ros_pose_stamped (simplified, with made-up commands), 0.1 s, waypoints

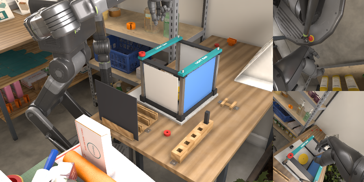R 466 -78 1228, 4 9 -99, 16 98 10, 23, tips 15 28 125, 24 66 126, 7 66 126, -10 40 66, -22 39 59. L 55 308 389, 14 72 -68, -8 69 72, 27, tips 15 -17 124, 15 -76 126, 7 -44 74, -10 -40 66, -21 -39 59. Base. Camera 781 -1131 1629, -31 77 -56, 94 34 -5
right_pose: {position: {x: 0.4665, y: -0.0780, z: 1.2281}, orientation: {x: 0.084, y: 0.995, z: 0.048, w: 0.014}}
right_gripper: {position: 0.0230}
right_thumb: {thumb_x: 0.0145, thumb_y: 0.0276, thumb_z: 0.1249}
right_index: {index_x: 0.0242, index_y: 0.0656, index_z: 0.1259}
right_middle: {middle_x: 0.0065, middle_y: 0.0656, middle_z: 0.1256}
right_ring: {ring_x: -0.0097, ring_y: 0.0399, ring_z: 0.0660}
right_little: {little_x: -0.0217, little_y: 0.0390, little_z: 0.0592}
left_pose: {position: {x: 0.0550, y: 0.3080, z: 0.3892}, orientation: {x: -0.010, y: 0.916, z: 0.394, w: 0.080}}
left_gripper: {position: 0.0272}
left_thumb: {thumb_x: 0.0152, thumb_y: -0.0174, thumb_z: 0.1242}
left_index: {index_x: 0.0154, index_y: -0.0757, index_z: 0.1255}
left_middle: {middle_x: 0.0066, middle_y: -0.0435, middle_z: 0.0736}
left_ring: {ring_x: -0.0100, ring_y: -0.0404, ring_z: 0.0659}
left_little: {little_x: -0.0212, little_y: -0.0389, little_z: 0.0594}
base: {forward: 0.0000, left: 0.0000, turn_left: 0.000}

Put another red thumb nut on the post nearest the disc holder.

right_pose: {position: {x: 0.4693, y: -0.0751, z: 1.2271}, orientation: {x: 0.083, y: 0.995, z: 0.045, w: 0.013}}
right_thumb: {thumb_x: 0.0146, thumb_y: 0.0274, thumb_z: 0.1249}
right_index: {index_x: 0.0242, index_y: 0.0651, index_z: 0.1258}
right_middle: {middle_x: 0.0065, middle_y: 0.0652, middle_z: 0.1255}
right_ring: {ring_x: -0.0097, ring_y: 0.0406, ring_z: 0.0651}
right_little: {little_x: -0.0214, little_y: 0.0394, little_z: 0.0589}
left_pose: {position: {x: 0.0557, y: 0.3079, z: 0.3886}, orientation: {x: -0.010, y: 0.916, z: 0.393, w: 0.080}}
left_gripper: {position: 0.0269}
left_thumb: {thumb_x: 0.0153, thumb_y: -0.0182, thumb_z: 0.1242}
left_index: {index_x: 0.0156, index_y: -0.0755, index_z: 0.1248}
left_middle: {middle_x: 0.0066, middle_y: -0.0435, middle_z: 0.0737}
left_ring: {ring_x: -0.0100, ring_y: -0.0404, ring_z: 0.0651}
left_little: {little_x: -0.0209, little_y: -0.0389, little_z: 0.0595}
base: {forward: 0.0270, left: 0.0496, turn_left: 0.155}
